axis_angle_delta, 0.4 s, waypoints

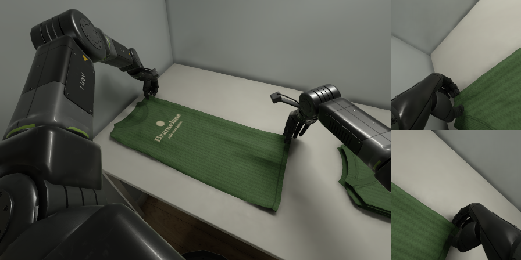R 616 54 38, -23 -5 -97, 95 19 -24, 28, tips 15 25 125, 21 68 125, 4 68 125, -13 68 122, -28 71 109. L 501 652 38, -17 7 -98, -97 -20 16, 27, tips 15 -25 124, 21 -68 125, 4 -68 125, -13 -68 122, -28 -70 110. Base. Head 37 46. Camera 85 53 563, 52 42 -75, 60 -80 -3

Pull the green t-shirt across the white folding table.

right position: -1.3 0.0 7.1; rotation: 0.15 -0.99 0.00 9.4; gripper: 2.7; thumb: 0.0 0.0 0.0; index: 0.0 0.0 0.0; middle: 0.0 0.0 0.0; ring: 0.0 0.0 0.0; little: 0.0 0.0 0.0
left position: -0.5 -1.8 6.9; rotation: 0.15 -0.99 0.00 6.3; gripper: 2.7; thumb: 0.0 0.0 0.0; index: 0.0 0.0 0.0; middle: 0.0 0.0 0.0; ring: 0.0 0.0 0.0; little: 0.0 0.0 0.0
base: 0.0 0.0 0.0
